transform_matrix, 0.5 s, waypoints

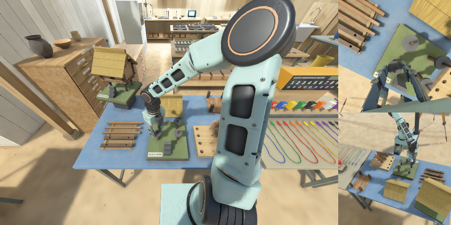R 375 208 91, 0 0 -100, 71 -71 0, 46. Base. Head 0 47. Camera 0 134 653, 69 0 -73, 0 -100 0
matrix: 0.706 0.708 0.004 0.375 0.708 -0.706 0.000 0.208 0.002 0.003 -1.000 0.091; gripper: 0.046
base: 0.000 0.000 0.000
head: 0.001 0.816

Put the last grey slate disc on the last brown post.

matrix: 0.706 0.708 0.004 0.375 0.708 -0.706 0.000 0.208 0.003 0.003 -1.000 0.089; gripper: 0.060
